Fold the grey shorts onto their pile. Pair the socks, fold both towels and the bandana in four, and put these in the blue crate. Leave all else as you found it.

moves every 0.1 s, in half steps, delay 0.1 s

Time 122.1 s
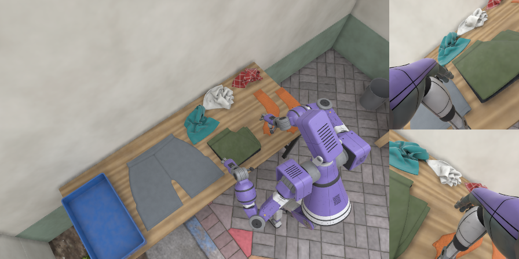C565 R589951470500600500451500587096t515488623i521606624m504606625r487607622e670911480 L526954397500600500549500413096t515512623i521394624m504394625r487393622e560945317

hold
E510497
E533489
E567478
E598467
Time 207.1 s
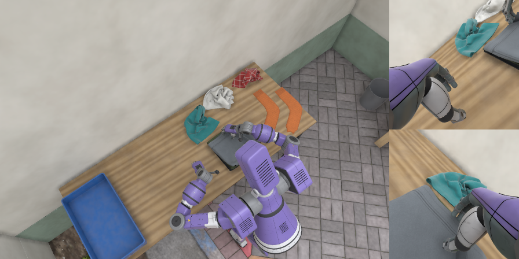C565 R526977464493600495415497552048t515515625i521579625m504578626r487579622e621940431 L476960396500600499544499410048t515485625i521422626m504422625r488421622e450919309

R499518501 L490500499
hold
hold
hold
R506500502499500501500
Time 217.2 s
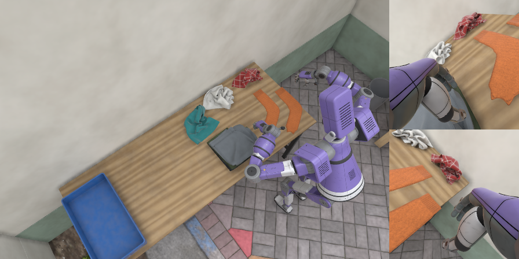C565 R664965564500600499420500560048t515515625i521579625m504578626r487579622e743923506 L582960466500600500544500410048t515485625i521422626m504422625r488421622e556920378

R477510494500508500500 L564506523500522500500
R475512495500508500500t500502500i500498500m500498500r500498500 L568510525500522500500t500499500i500501500r500502500
R473512493500508500500t500505499m500498499 L571512525500522500500t500494499i500503499m500502499
R473512493500508500500t500502500 L571514525500524500500t500498500i500501500m500502500e513520551
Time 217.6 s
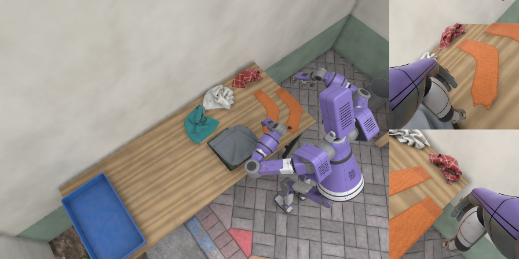C565 R658968562500600499424500565047t515516625i521578626m504577626r487578622e740925506 L596962471500600499530499404047t515484625i521422626m504422625r488422622e558925387

R475514495501506498500 L568516525501524498500e515518549
R475514495501506498500t500499500 L567516527501522498500e517522549
R473516493502508501500 L568516525500522500500e522524549
R473516493502508501500 L568518525500524500500e525520549
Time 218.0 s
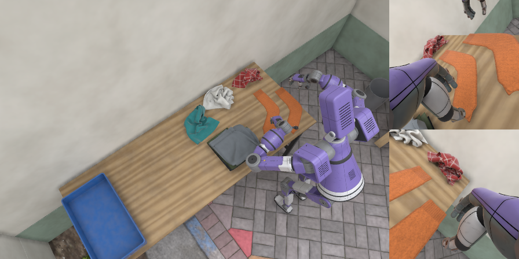C565 R652971561500600500427501569044t515517625i521577626m504576625r487577622e735929507 L611965477500600500513500401044t515483625i521423626m504423625r488423622e561930398

R473518493500506500500 L569520526501524498500e526520547
R470516494500506500500 L571520527501522498500e529520549
R467516494500506500500 L574522530500522500500
R467518494500506500500 L576526531500524500500
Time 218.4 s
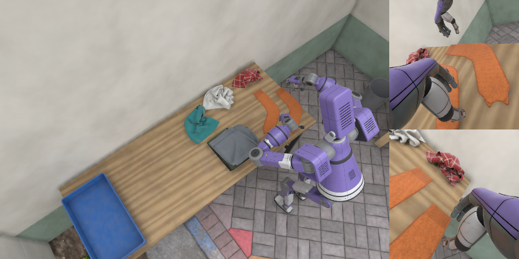C565 R646974560500600500431500572044t515517624i521577626m504576625r487577622e730932507 L627970483500600500495500400044t515483625i521423626m504423625r488423622e567935409

R469522496500506500500 L573530529501524498500
R469524496500506500500 L568534525501524498500
R476528496500506500500 L554538520502524501500
R482530497502506501500 L539542517502522501500
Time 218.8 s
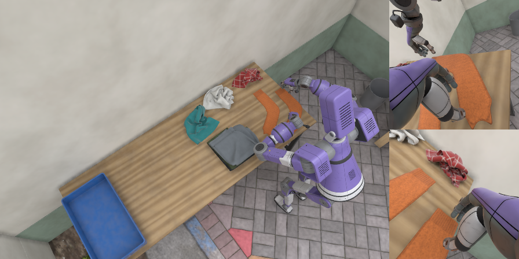C565 R639979559500600499434501575044t515517624i521577626m504576625r487577622e723936507 L642977489500600499477499403044t515483625i521423626m504423625r488423622e576939419

R488536496 L525546510501514498500e514512505
R494538498 L512544504e509512497
R497534498 L506538502
R498526499 L502530501
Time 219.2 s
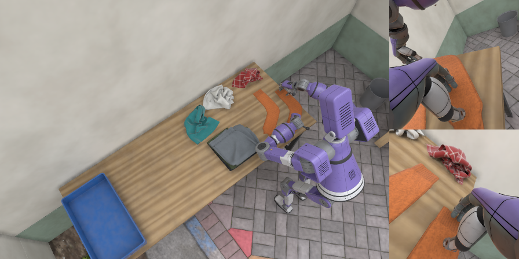C565 R637987558500600500436500577044t515517624i521577626m504576625r487577622e720940505 L647986491500600500469500405044t515483625i521423626m504423625r488423622e579942421

R500514500 L500518500
L500506500
R500500500
hold
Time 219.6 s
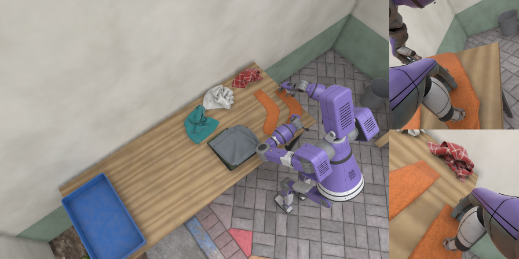C565 R637990558500600500436500577044t515517624i521577626m504576625r487577622e720941504 L647990491500600500469500405044t515483625i521423626m504423625r488423622e580944420

hold
R500502500 L500502500
R500504500 L500504500
L500506500
R500502500 L500506500
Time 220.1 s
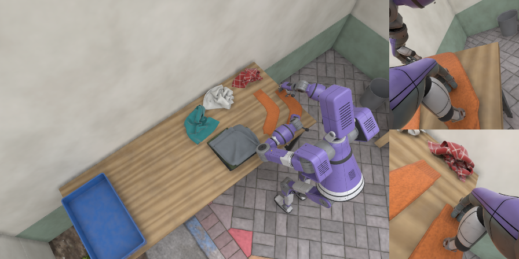C565 R637990558500600500436500577044t515517624i521577626m504576625r487577622e719941504 L647990491500600500469500405044t515483625i521423626m504423625r488423622e580944420

R500502500 L500506500
R500504500 L500506500
L500506500
R500502500 L500506500
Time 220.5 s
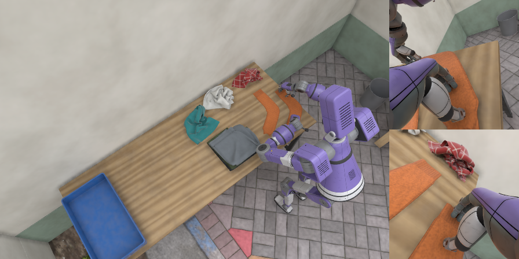C565 R637991558500600500436500577044t515517624i521577626m504576625r487577622e719941504 L647991491500600500469500405044t515483625i521423626m504423625r488423622e581945419

R500504500
Rt500503500i500497500m500498501r500497500 L500506500t500497500i500503500m500503500r500503500
R501502498t500504500m500500501r500494500 Lt500493499i500504499m500502499r500506500
R504502498t501518496i500490498m500496499 L501506503t501479496i500512498m501506499
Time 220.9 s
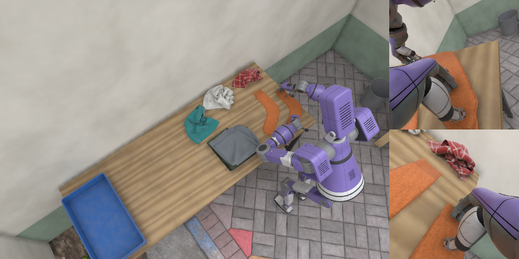C565 R637991558500600500436500577042t515518624i521576626m504575625r487576622e719941504 L647992491500600500469501405043t515483625i521424626m504425625r488424622e581945419

R504502498t503532490i499482495m500491497r500495500 Lt503465489i499520495m501510497r500505500
R502504497t504538485i499478493m500487496r500497500 L502504504t504463485i499522494m501512497r500504500
R502504497i499483495m500488497r500496500 L502502504t503474488i499518494m500511497r500506500
R502502497t501511496i500491498m500492499r500494500 L501502506t502486494i500513496m500508499r500507500
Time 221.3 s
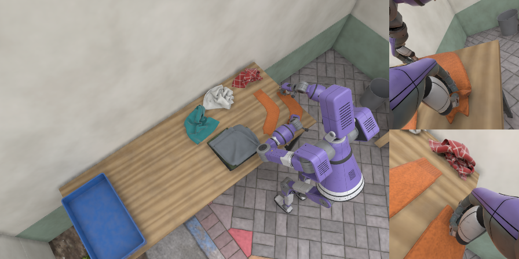C565 R638992557500600500436500577000t517550615i520558621m504565622r487570622e720942504 L648992492500600500469500405001t517454617i520440622m505436622r488431622e581945420

R502500497t498478510i501509504m500505504r500497500 L501504506t502488496i500513497
R504500498t498480510i501505504m500502504r500496500 Lt502486494i500515496m500506500r500505500
R504502498t498484507i501505503m500503503r500497500 L501504503m500506499r500505500
R502504497t500505499i500497499m500498499r500495500 L501506506t502484492i500516494m500507498r500505500
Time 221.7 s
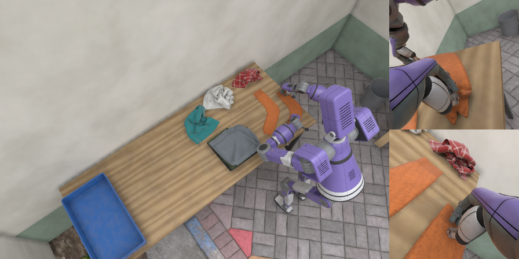C565 R638992557500600500436499577014t515535624i521563625m504564625r487565622e721942503 L648992492500600501469501405000t517454619i520440624m504440623r488438622e582945420

R503506495t502522492i499489496m500493498r500495500 L501506506m500507498
R505508496t504532485i499483493m500490496 L499506504t502481491i499518494m500507498r500502500
R505506496t504529484i499483493m500490496 L501506503t502478489i498519492m500508497r500502500
Rr500499500 L502506504t502477488i498520492
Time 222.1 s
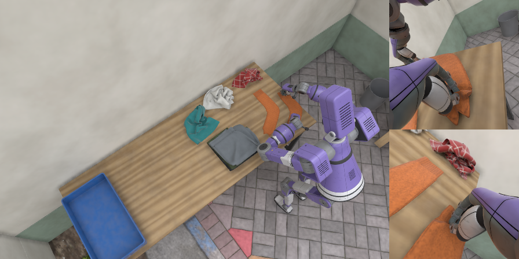C565 R639992556499600500436499577000t516549619i520558623m504558623r487559622e722942503 L648992493501600501469501405000t517454619i521441624m504443623r488443622e582945421

R504504498t504523487i500484494r500499500 L499506504t503476487i500522491m501509497r500502500
R504506498t504523486i500483493m501494498r500498500 L498506506r500502500
R504506498t504523486i500482493 Lt505476487
Rt504523486m501493498r500498500 Lt505475486i504523491m501509496r500502500
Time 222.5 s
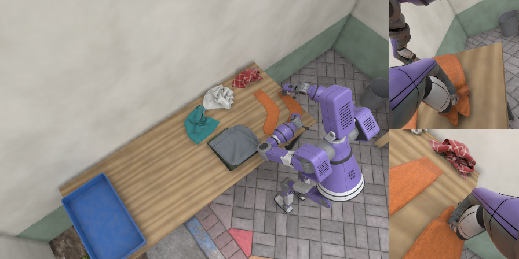C565 R639992555499600501436499577000t516550619i521558624m504556622r487558622e723942503 L649992494501600501469501405000t515454620i516441625m504444624r488445622e583945422

hold
Rt504524485i497482492r500498500 L498504499t504474485i503523490
Rt504525485m500493497 Lm500510495r500501500
Rm500492497 L500506500t504473485i501524489
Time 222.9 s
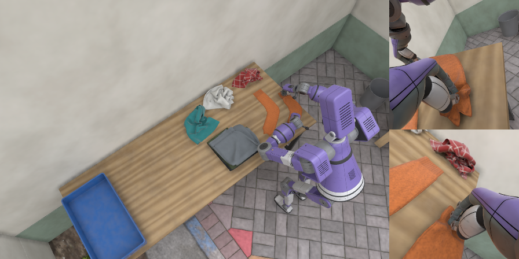C565 R640992555499600500436499577000t515553618i520556624m504556623r487556622e723942503 L648992494500600501469501405000t518454620i521441625m504445624r488446622e583945422

Ri501481492 Lr500502500
Rr500499500 Li495524489m501506497
Lt502474485
R502504501i502480491m501491496 L500502500m501506498
R500490500 L497486501
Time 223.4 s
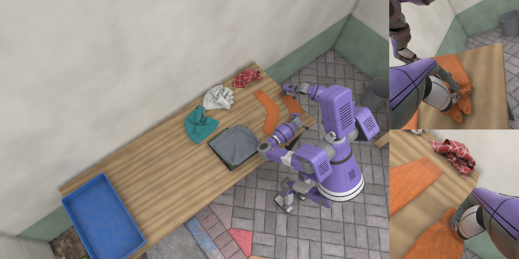C565 R639992555499600501436499577000t513553619i518557624m504556624r487554622e723942503 L649992494501600501469501405000t518452620i523441626m504448622r488448622e583945422

R500472500499500497500 L497470501499500502500i497526488
R497456501498500499500t506523486r500499500 L497456501499500502500t503474484r500501500
R494450498498500499500 L496450499m501507496
R484446499 L486446500i498527488
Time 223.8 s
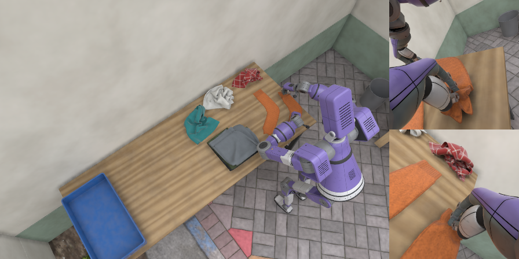C565 R639987555500600500436500577000t513553619i522555624m504556624r487554622e723940504 L648986494500600500469500405000t517452620i521440626m504448623r488449622e582943424

R471446499 L471444499
R458448498 L459448496m501507497
R449456496 L449456496e462464488
R447470495 L446470497t503473484
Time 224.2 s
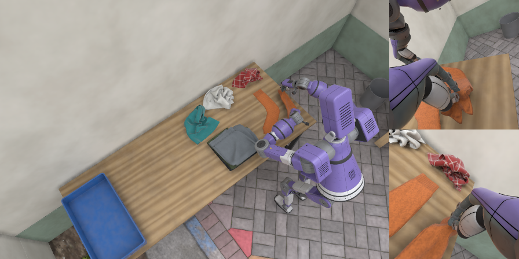C565 R634975555501600500436501577000t513554619i522555624m504556624r487553622e718938507 L642974494500600500469500405000t517452620i523440626m504448623r488449622e577937424

R447484495 L447484495
R447492495 L447490495
R445494496 L445494496i497527488m501508496r500501500
R440496495 L442496496
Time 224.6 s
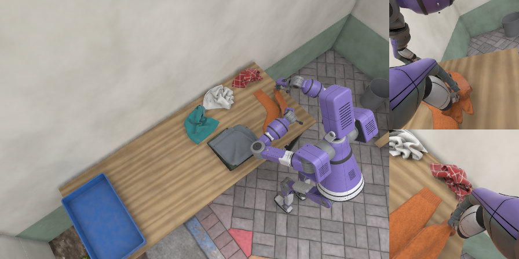C565 R622971554501600499436501577000t513554619i522555624m504556624r487553622e706937509 L631970493500600500469500405000t517452621i523440626m504448624r488449622e569932418

R440498495 L440498495
R446500494 L445500496
R452500496 L453500497
R463500497 L465498498i498528487
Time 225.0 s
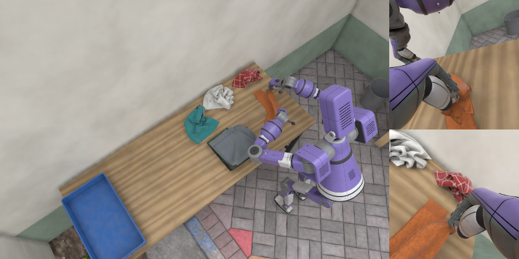C565 R609970553501600499436501577000t513554619i522555624m504556624r487553622e694936508 L618969492500600500469500405000t517452621i521440627m505448624r488450622e564929411

R475500497 L475500497
R488500499 L487500498
hold
L500500500
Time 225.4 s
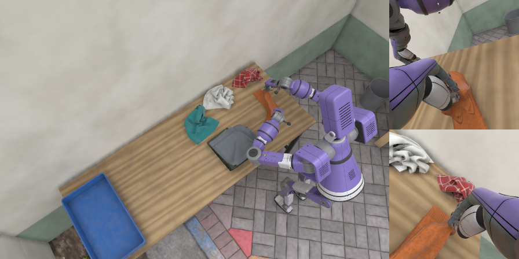C565 R604970552501600500436501577000t513554619i522555624m504556624r487553622e688935508 L613969492500600500469500405000t517452621i522440627m505448624r488450622e562927408

hold
hold
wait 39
R494506501 L496508499
R488514499 L488516499
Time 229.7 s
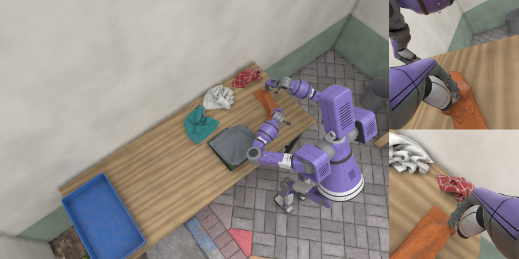C565 R604970552501600500436501577000t513554619i522555624m504556624r487553622e689935508 L613969492500600500469500405000t517452621i522440627m505448624r488450622e562927408

R482522497 L481526499
R478528497 L480530498
R480534498 L481536496e497504486
R484538499e489504492 L483540496
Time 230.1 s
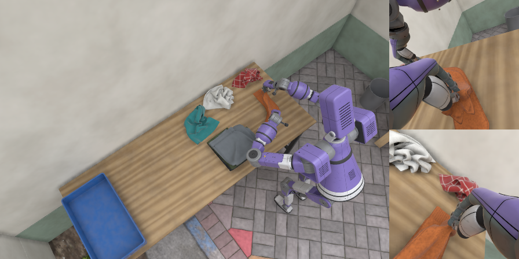C565 R600974552501600499436501577000t513554619i522555624m504556624r487553622e685936506 L609974492500600500469500405000t517452621i522440627m505448624r488450622e562929405

R490540498e493506493 L488542499
R494538498501500503500e497508491 L496542499
R498536499 L499538502
R499530502 L500534500
